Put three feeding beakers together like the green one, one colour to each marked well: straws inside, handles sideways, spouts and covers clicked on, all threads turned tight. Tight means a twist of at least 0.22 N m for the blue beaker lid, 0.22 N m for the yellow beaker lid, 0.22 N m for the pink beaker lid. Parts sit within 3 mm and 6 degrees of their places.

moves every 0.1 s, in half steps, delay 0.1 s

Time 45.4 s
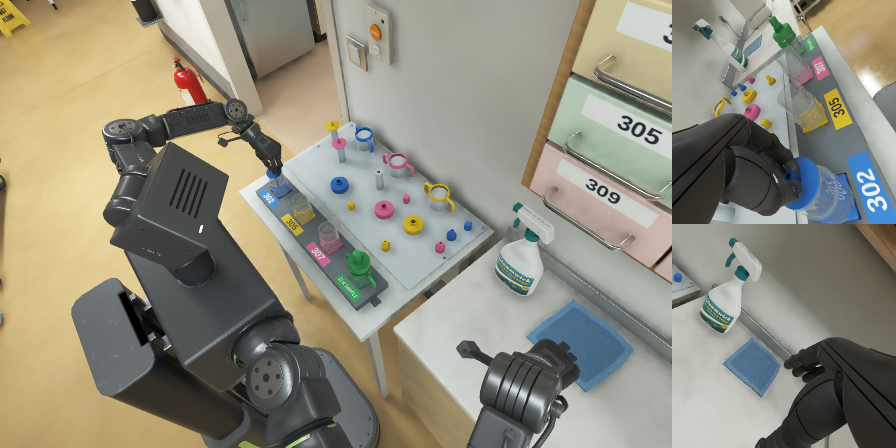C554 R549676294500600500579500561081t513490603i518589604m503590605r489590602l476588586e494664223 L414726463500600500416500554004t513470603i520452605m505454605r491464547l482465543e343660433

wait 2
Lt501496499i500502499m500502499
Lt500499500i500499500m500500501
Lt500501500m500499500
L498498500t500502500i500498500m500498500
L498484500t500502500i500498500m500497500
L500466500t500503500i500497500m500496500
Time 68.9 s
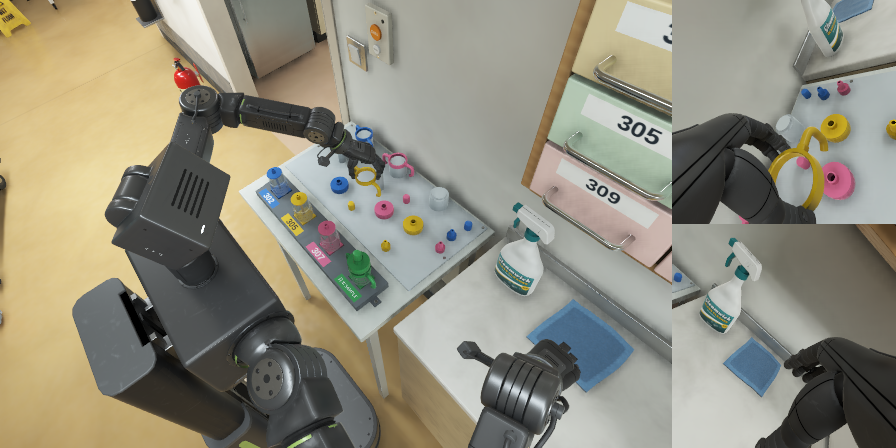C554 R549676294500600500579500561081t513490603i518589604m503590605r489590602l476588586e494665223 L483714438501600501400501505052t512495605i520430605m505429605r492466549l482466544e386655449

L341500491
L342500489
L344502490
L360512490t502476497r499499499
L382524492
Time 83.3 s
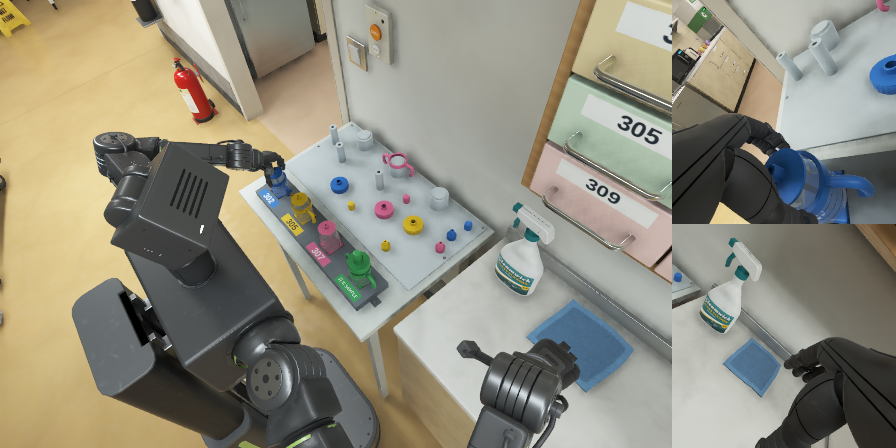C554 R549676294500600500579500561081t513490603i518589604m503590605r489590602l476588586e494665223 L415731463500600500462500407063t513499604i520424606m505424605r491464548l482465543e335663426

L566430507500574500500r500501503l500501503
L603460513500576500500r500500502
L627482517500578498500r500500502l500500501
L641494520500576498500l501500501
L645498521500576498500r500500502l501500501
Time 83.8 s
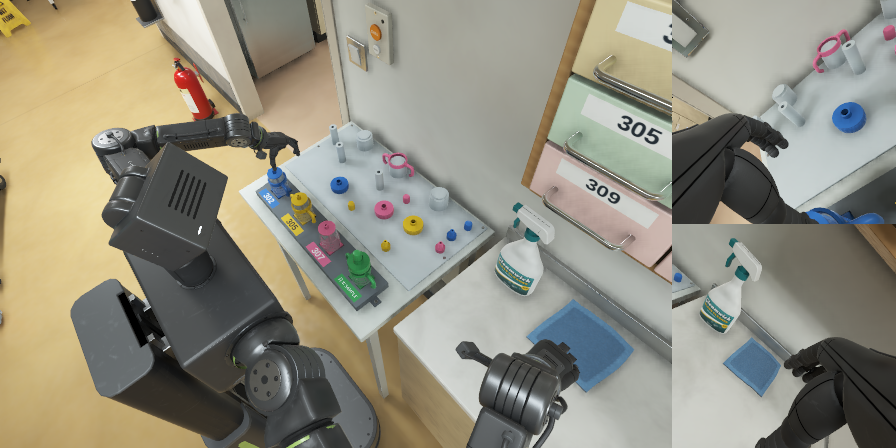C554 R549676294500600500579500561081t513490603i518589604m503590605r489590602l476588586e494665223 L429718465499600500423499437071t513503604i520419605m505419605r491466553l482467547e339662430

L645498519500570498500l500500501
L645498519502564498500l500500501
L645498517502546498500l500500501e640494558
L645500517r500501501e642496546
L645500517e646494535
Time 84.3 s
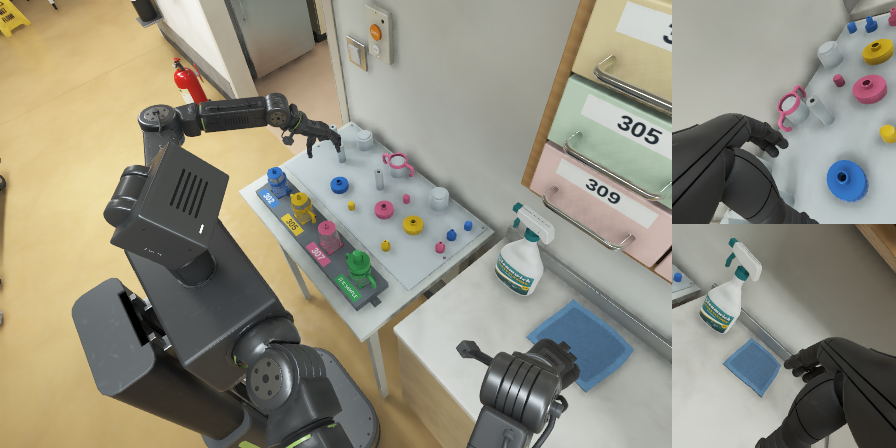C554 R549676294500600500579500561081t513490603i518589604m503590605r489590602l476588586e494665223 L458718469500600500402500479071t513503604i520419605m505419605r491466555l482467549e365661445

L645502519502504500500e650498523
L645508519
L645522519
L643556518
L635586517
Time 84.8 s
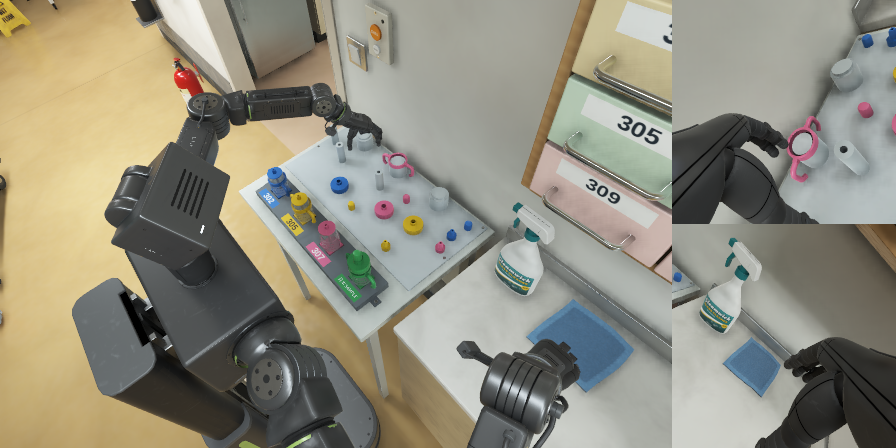C554 R549676294500600500579500561081t513490603i518589604m503590605r489590602l476588586e494665223 L488719473500600500401500485071t513503604i520419605m505419605r491467556l482467549e395661450

L607592512
L576576509
L540546505502498498500
hold
hold
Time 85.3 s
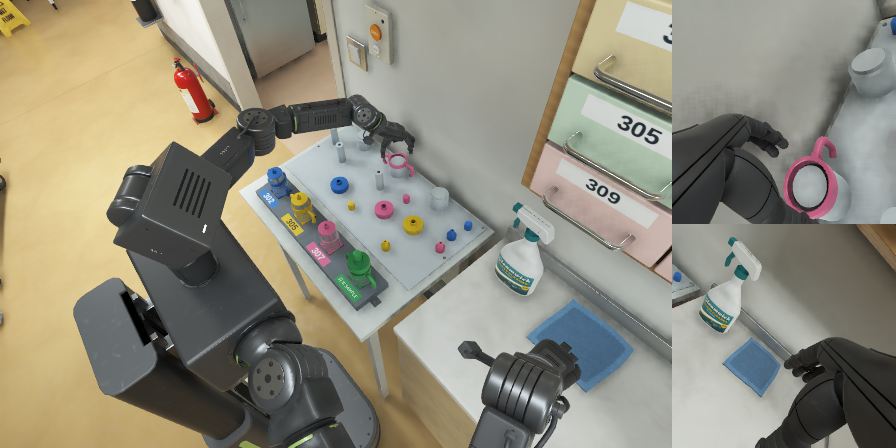C554 R550677294500600500579500561081t513490603i518589604m503590605r489590602l476588586e494665223 L509733476500600500401500484071t513503604i520419605m505419605r491467556l482467549e421672443

hold
hold
hold
hold
hold
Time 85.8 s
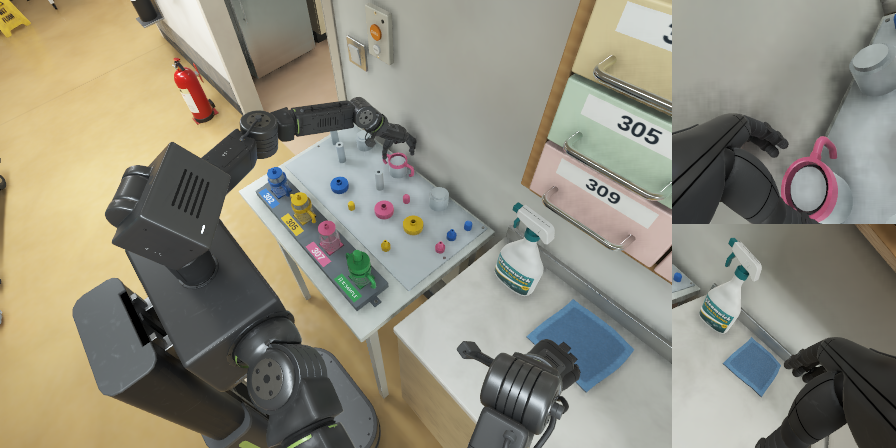C554 R550676294500600500579500561081t513490603i518589604m503590605r489590602l476588586e494665223 L510734476500600500401500484071t513503604i520419605m505419605r491467556l482467549e422672442

L494498501
hold
hold
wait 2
L496510497
L497520495
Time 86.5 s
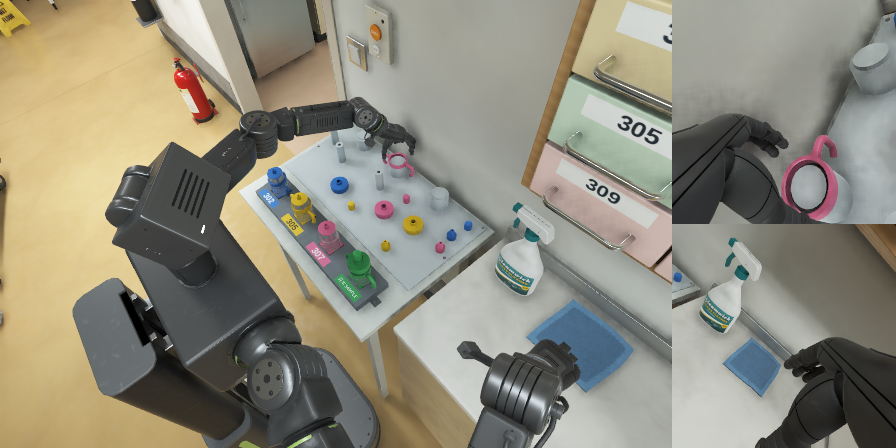C554 R549676294500600500579500561081t513490603i518589604m503590605r489590602l476588586e494665223 L510734476500600500401500484071t513503604i520419605m505419605r491467556l482467549e421672442

L497528495
L496530497
L498524498
L498518498
hold
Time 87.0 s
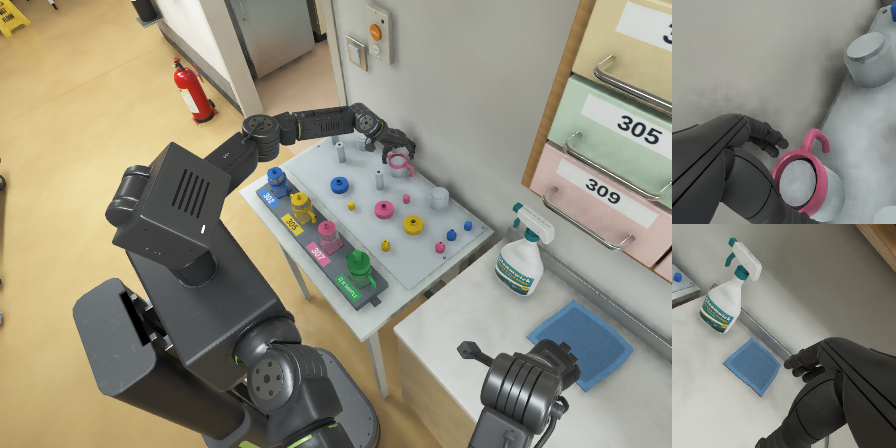C554 R550676294500600500579500561081t513490603i518589604m503590605r489590602l476588586e494665223 L509739476500600500401500484071t513503604i520419605m505419605r491467556l482467549e422675441

L498502500
hold
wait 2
Lt500495500i500505500m500505500
hold
Lt500495500m500505500
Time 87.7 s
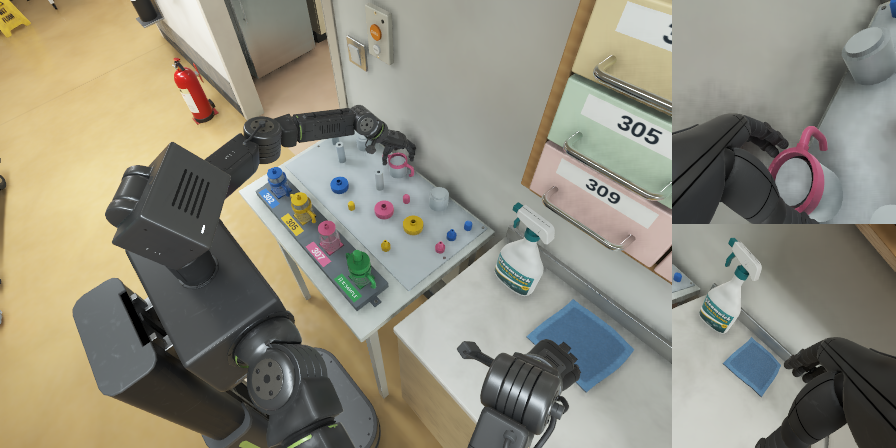C554 R549676294500600500579500561081t513490603i518589604m503590605r489590602l476588586e494665223 L510741476500600500401500484069t513502604i520420605m505420605r491467556l482467549e423676441

Lt500495500i500504500m500505500
Lt500495500i500505500m500505500
Lt500495500m500505500
Lt499500500i500505500m501500500
L496496499t500496500i499501500m500502500
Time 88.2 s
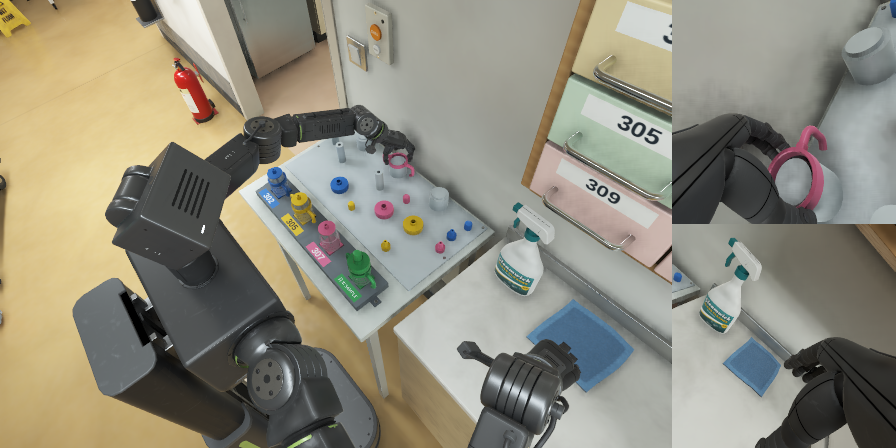C554 R549676294500600500579500561081t513490603i518589604m503590605r489590602l476588586e494665223 L510741476500600500401500484055t513495604i520427605m505427605r491467556l482467549e423676441

L496484499t500487500i499505500m500506499r500499498l501500499
L494466497t502477498i499508500m499510499r500500497l501500498e494474509
L487428484t502475497i499511499m500511498
L471396467500502500500i499512499m500513498r500500498l500500498
L446386434498506500500i499513499r500500498l500500498
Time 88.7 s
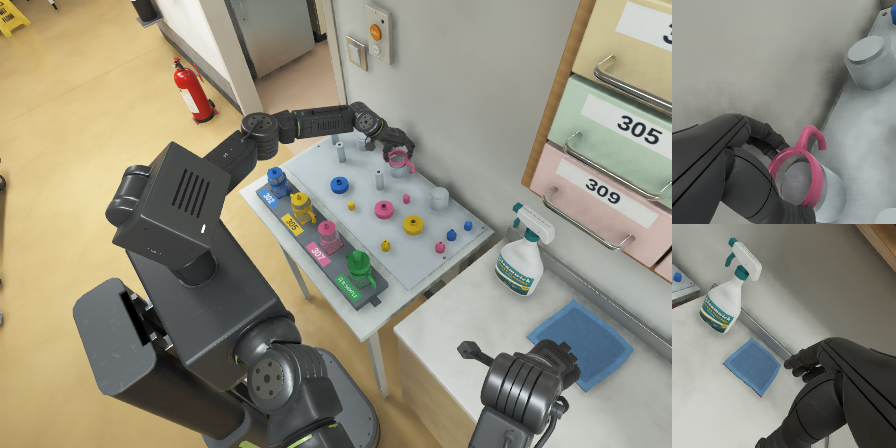C554 R550676294500600500579500561081t513490603i518589604m503590605r489590602l476588586e494665223 L509736475500600500401500484053t513493605i520428605m505427605r492466553l482467548e421672443

L423402406498510500500i499512499r500500498
Re504496503 L406436385498510502500r500500498l501499498e382444527
L400466373498512502500e388460515
L398488369498512502500r500500498l500499498
L398498369498512502500
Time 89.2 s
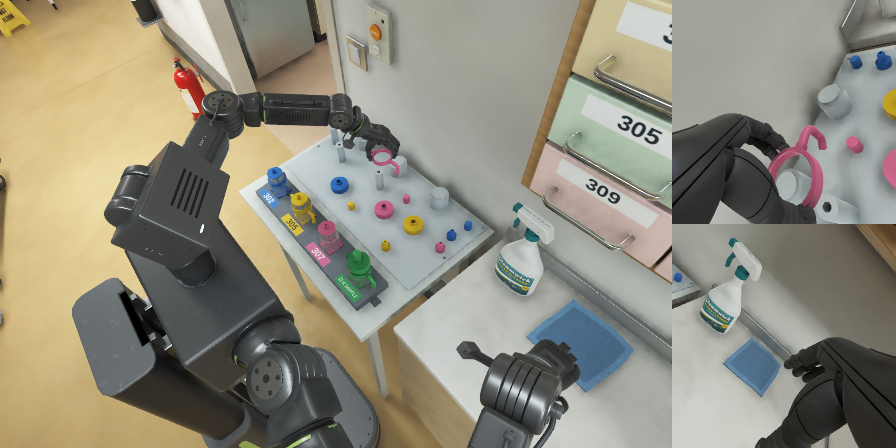C554 R549676294500600500579500561081t513490603i518589604m503590605r489590602l476588586e494665223 L496719458500600501401500489052t513493605i520428605m505428605r492466551l482466545e400659449

L397500369498512502500r500499498l500500498
L398498371498512500500
L400498371498512500500e424504491
L405498378498512502500e433502491
L423498402t501476496r500499499l500499500
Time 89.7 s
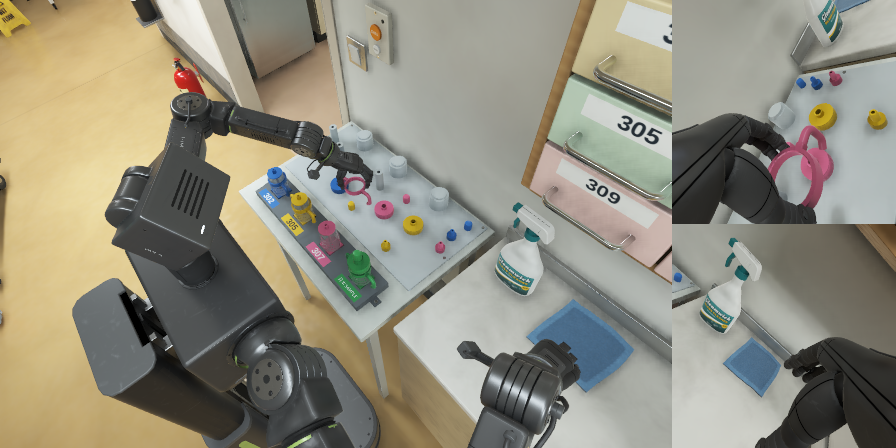C554 R549676294500600500579500561081t513490603i518589604m503590605r489590602l476588586e494665223 L475719432501600501400501497052t513493605i520428605m505428605r492466548l482466543e381659449

L445500430498506502500
L468500460
hold
L493500493
hold
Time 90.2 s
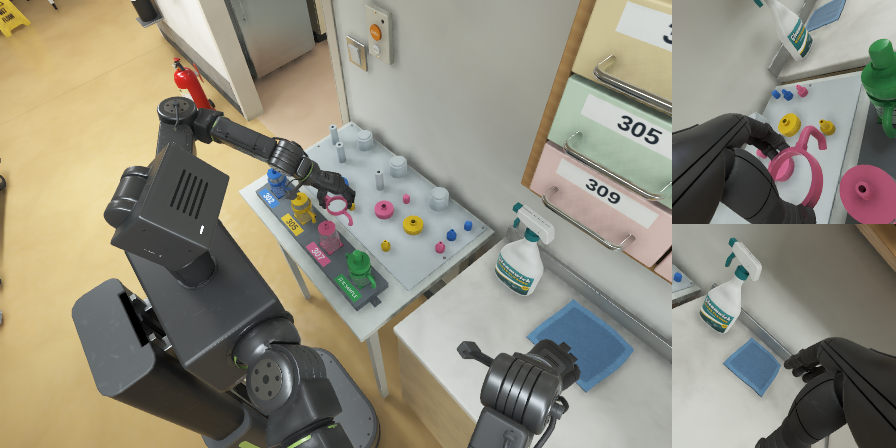C554 R549676294500600500579500561081t513490603i518589604m503590605r489590602l476588586e494665223 L465719418500600500400500501052t513493604i520428605m505428605r492465548l482465543e374659448

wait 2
L498500500
R498492500e500490500 Le504494501
R498482500e500480500 Le504488501
R498470500e500470500 L498500500e506482501
R496462499e500462500 Le508476501
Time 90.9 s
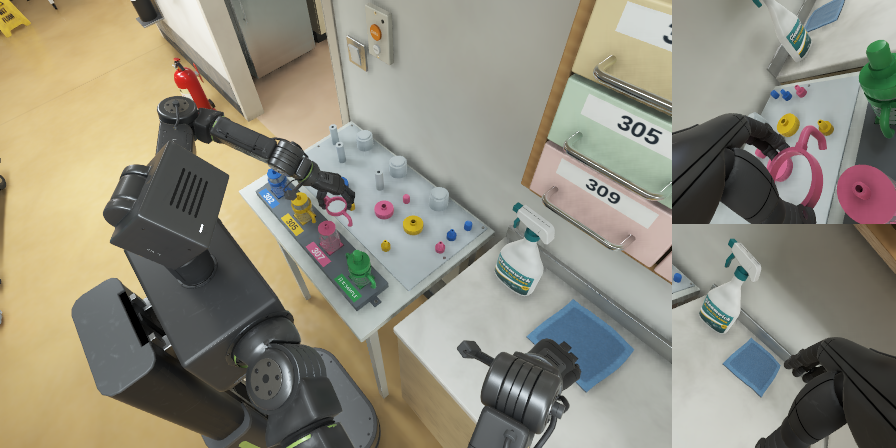C554 R550675294500600500579500561081t513490603i518589604m503590605r489590602l476588586e494664223 L465719418500600500400500501052t513493604i520428605m505428605r492465548l482465543e374659448

R496456499e500456500 Le510472502
R496452499e500452500 Le512470502
R498450500e500450500 Le512468502
R498448500e500448500 Le512468502
R498450500e500450500 Le512470502
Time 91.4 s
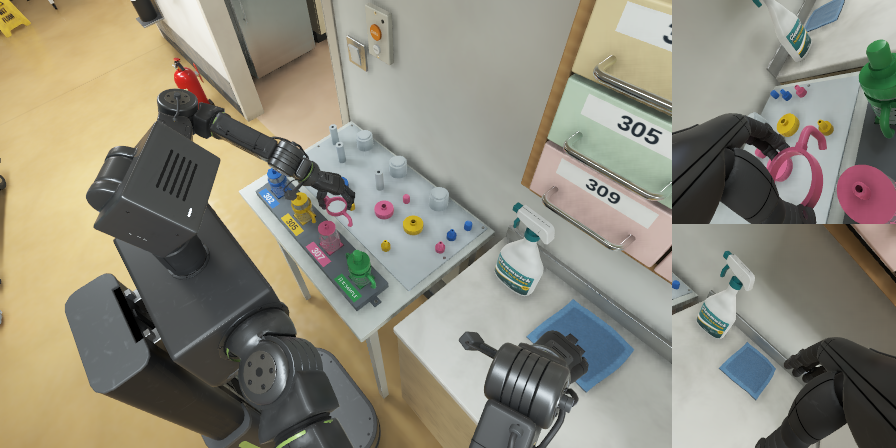C554 R549667294500600500579500561081t513490603i518589604m503590605r489590602l476588586e494655223 L465719418500600500400500501052t513493604i520428605m505428605r492465548l482465543e376653448

R498456500e500456500 Le510474502
R496464499e500464500 L496498499e510480500
R498472500e500474500 L498496500e506484501
hold
Lt500476497r500499499
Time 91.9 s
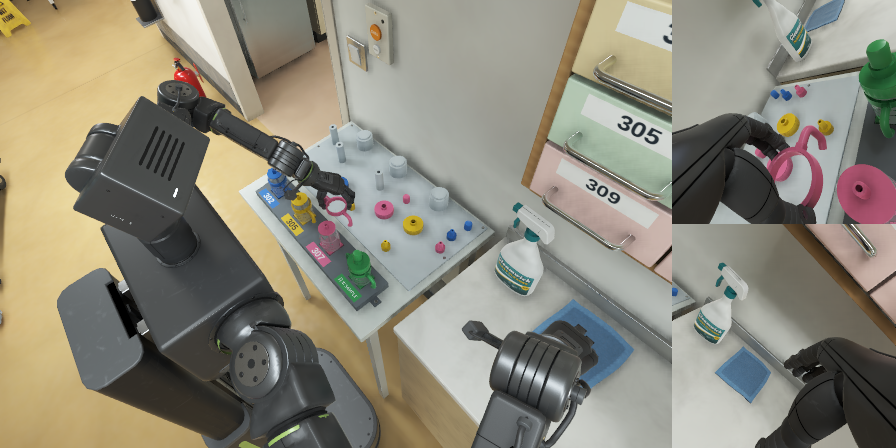C554 R549659294500600500579500561081t513490603i518589604m503590605r489590602l476588586e494647223 L465719418500600500400500501052t513493604i520428605m505428605r492465548l482465543e378648448

hold
L498498500
hold
hold
L491498492
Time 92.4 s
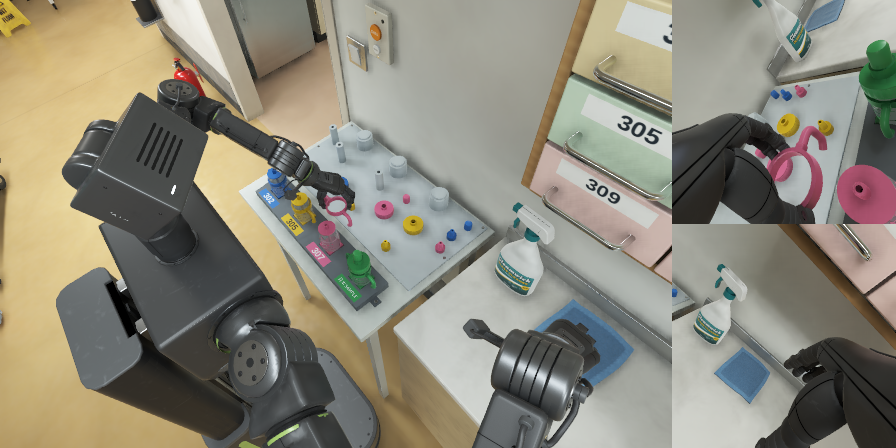C554 R550658294500600500579500561081t513490603i518589604m503590605r489590602l476588586e494646223 L465719418500600500400500501052t512493605i520429605m505428605r492464547l482465543e378648448

L483498481502502500500
L468500460502504500500
R496498497 L456504446500506500500
L458508446500506500500
L467514458
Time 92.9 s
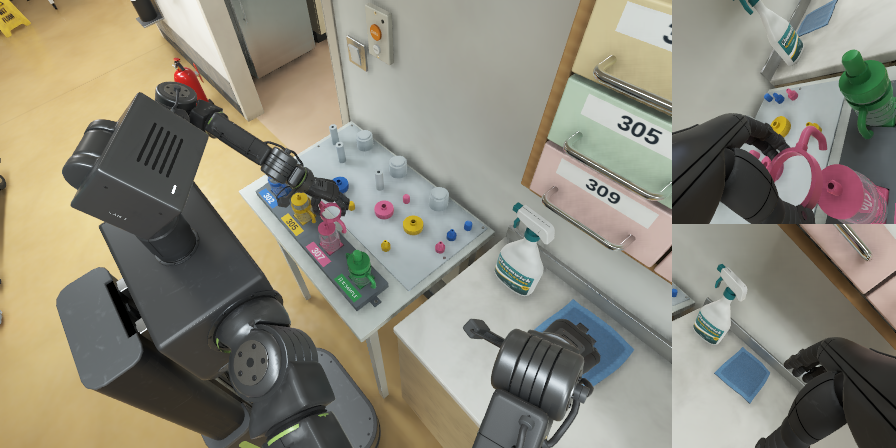C554 R550658294500600500579500561081t513490603i518589604m503590605r489590602l476588586e494646223 L460719412500600500400500503052t512493605i520429605m505428605r492464547l482465543e376649448

L480512476
L490508488498502500500
hold
Lt503476497
hold
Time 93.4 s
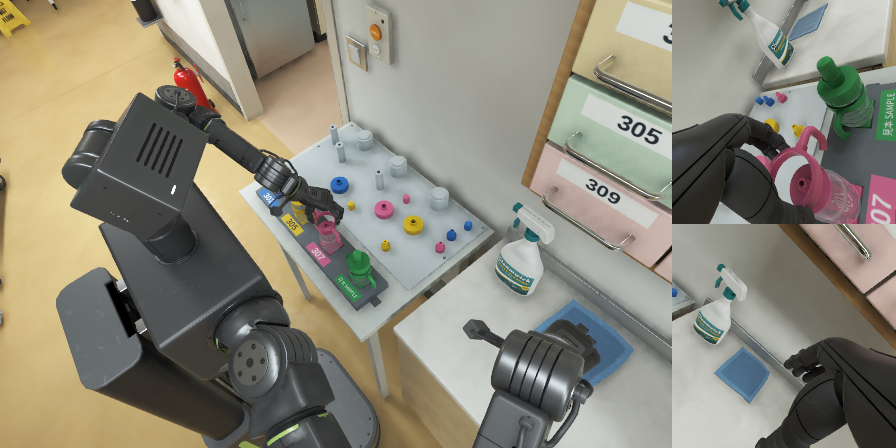C554 R550658294500600500579500561081t513490603i518589604m503590605r489590602l476588586e494646223 L457721408500600500400500505052t512493605i520429605m505428605r492464547l482465543e374651447

hold
L496518499
L496538497502498500500
L496562497
L498572498
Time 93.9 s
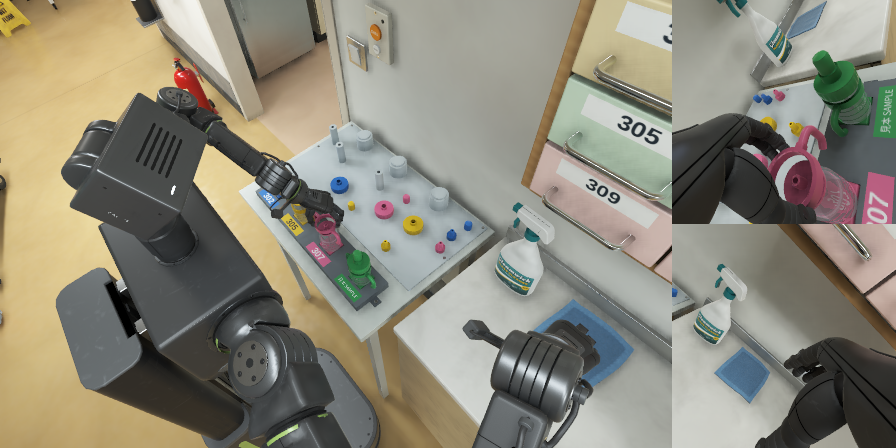C554 R549658294500600500579500561081t513490603i518589604m503590605r489590602l476588586e494646223 L457724407500600500400500505052t513493605i520428605m505428605r492464547l482465543e375652447

L498564500
L498544500e516518499
L496524499
R496498499 L496512499
Lt500476497i500511500
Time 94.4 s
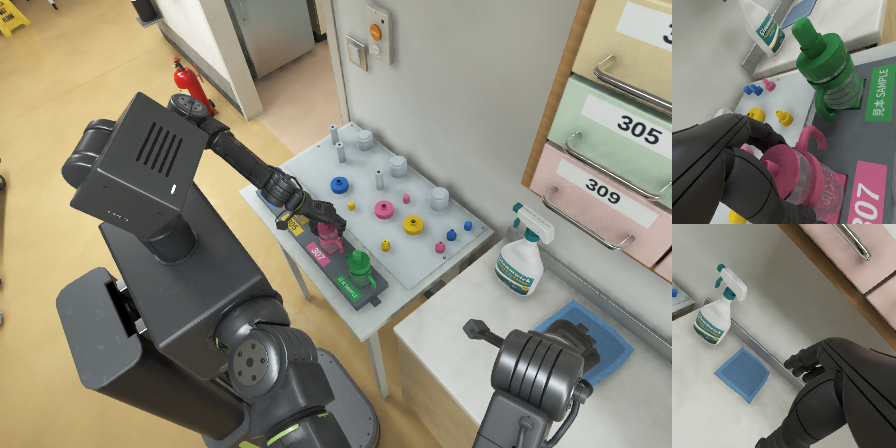C554 R550658294500600500579500561081t513490603i518589604m503590605r489590602l476588586e494646223 L457735407500600501400500504052t513493605i520428605m505428605r492464547l482465543e378657447

L498504500
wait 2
Lt501482498i499508499m499509498
L498500500500498500500t500494500i500503500m500503500
Lt500501500i500499500m500499500
L498498500500500500500t500501500i500499500m500499500
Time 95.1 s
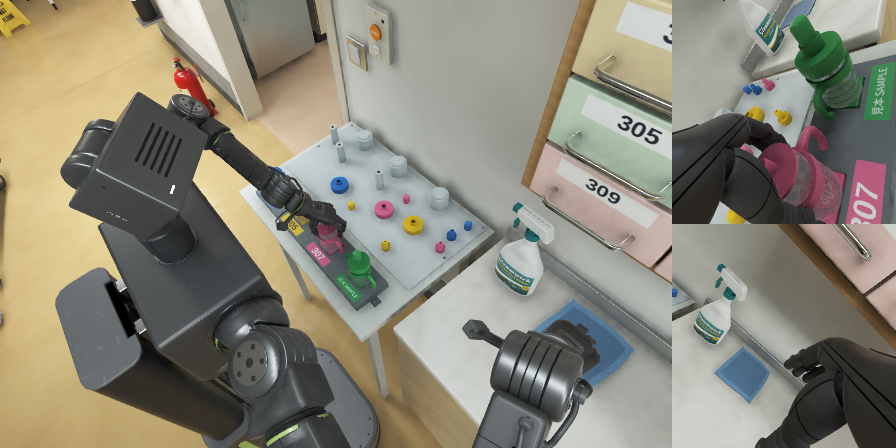C554 R549658294500600500579500561081t513490603i518589604m503590605r489590602l476588586e494646223 L457735407500600501400500504053t512494605i521428605m505428605r492464547l482465543e378657447

L498486500t500501500i500498500m500498500
L498468500t500502500i500497500m500498500
L500430500t500505500i500494500m500494500r500501501l500501501
L504398501t500510500i499489500m500490500
L528396505498494500500t501512499i499488499m500487500r500502505l500502504
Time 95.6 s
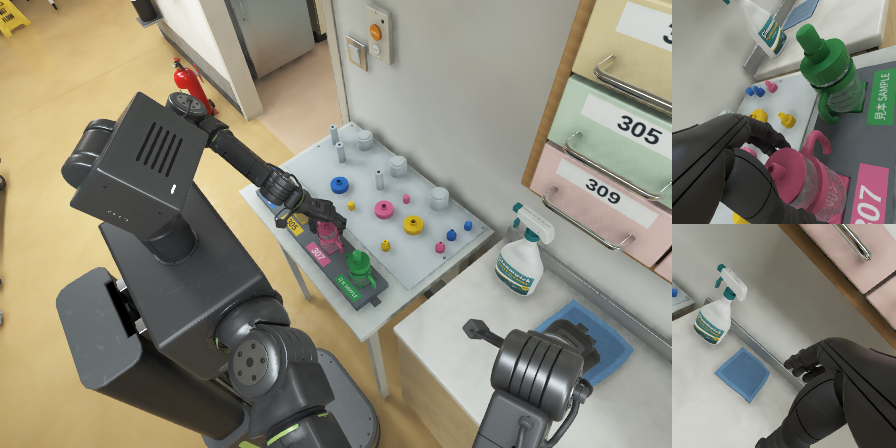C554 R549658294500600500579500561081t513490603i518589604m503590605r489590602l476588586e494646223 L457731407500600501400500504060t512498605i521424606m505424605r492464547l482465543e377655447

L555416511498490500500r500501504
L584450518500486500500i500496499e577482513
L603474524500484500500r500500502l501500504e600490511
L615490526500482500500i500499500e610494507
L619496526500480498500r500500502l500500502
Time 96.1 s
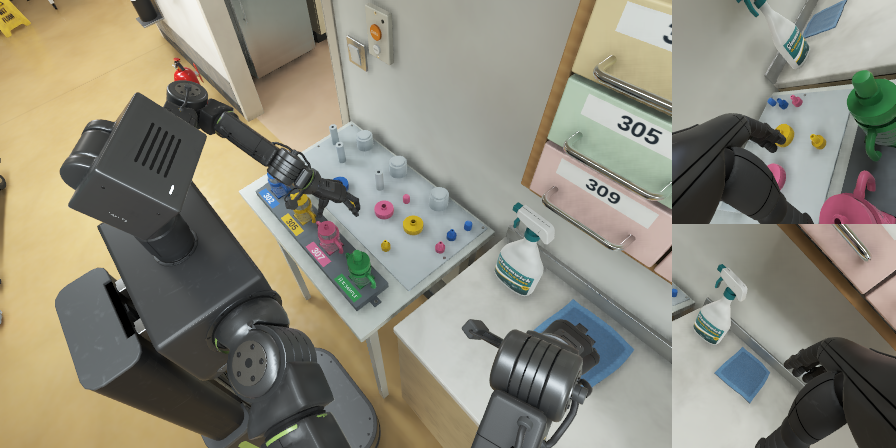C554 R549658294500600500579500561081t513490603i518589604m503590605r489590602l476588586e494646223 L469716410500600500400500497080t513509604i520412604m505412605r492466552l482467547e385649449

L619502526500480498500l500500501
L617514526500480498500r500500502
L619548526500478498500
L619586526500478498500e614554463
L619618526502480498500r500500501e614570448
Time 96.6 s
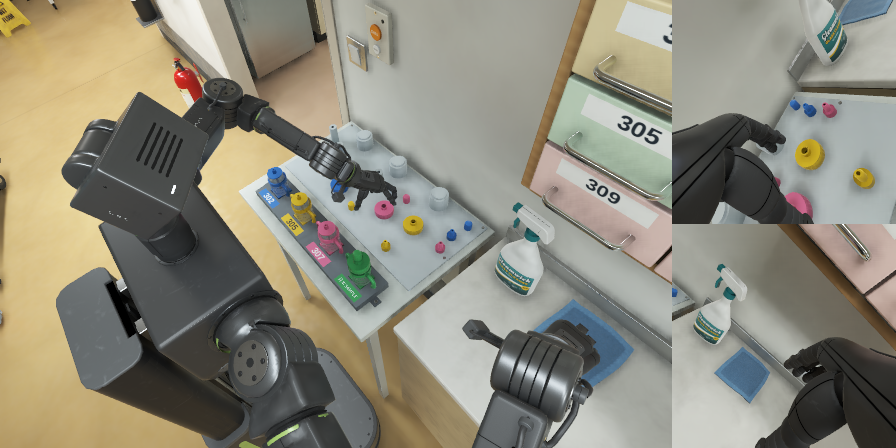C554 R549658294500600500579500561081t513490603i518589604m503590605r489590602l476588586e494646223 L493718415499600500401499484080t513510604i520411605m505412605r492466554l482467550e407651447

L611632527502482498500e608578437
L588612521502484498500e585570439
L558582514e559554451
L531546507503494496500e536532470
Le515518484
